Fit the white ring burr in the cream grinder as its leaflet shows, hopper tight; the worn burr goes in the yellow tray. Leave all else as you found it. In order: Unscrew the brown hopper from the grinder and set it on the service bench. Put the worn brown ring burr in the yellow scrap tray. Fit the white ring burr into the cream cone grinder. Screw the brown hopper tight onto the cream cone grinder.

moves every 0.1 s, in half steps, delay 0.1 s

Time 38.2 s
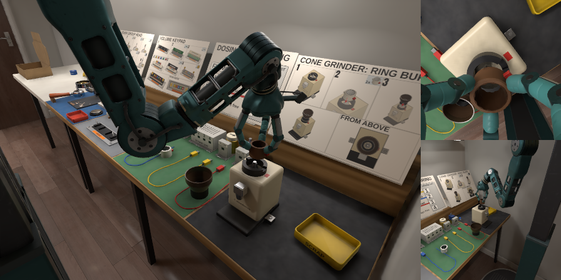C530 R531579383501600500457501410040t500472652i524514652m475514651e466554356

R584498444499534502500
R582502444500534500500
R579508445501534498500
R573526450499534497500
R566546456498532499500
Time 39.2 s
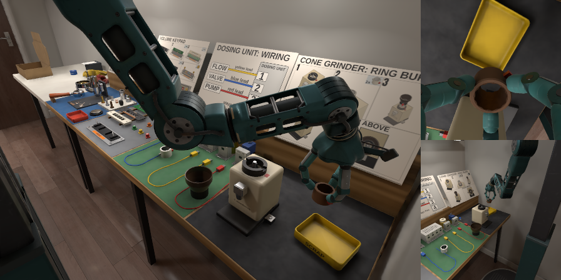C530 R566597359499600501416499446040t500472652i524514652m475514651e486546350

R518590488499514497500
R512556493499508497500
R503522499
R499502502
hold
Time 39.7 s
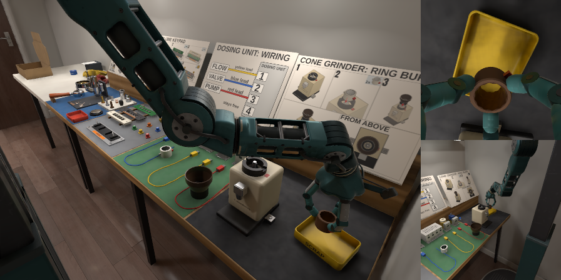C530 R570615356500600500411500455040t500472652i524514652m475514651e489544350

hold
hold
R512498493490510490500
R521496487484518482500
R516496491489512485500
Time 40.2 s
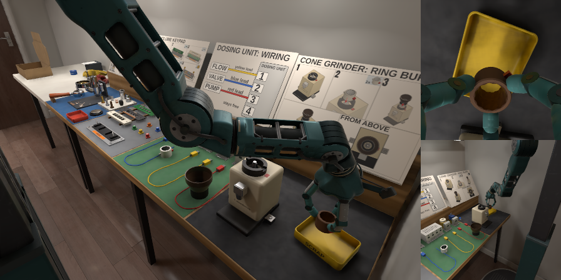C530 R570615355503600497410501457040t500472652i524514652m475514651e488545351

Rt500515494i483490492m517488492
Rm517488492
Rm517488492
R499500502501500503500m517488492
R490502510508502510500m517488492
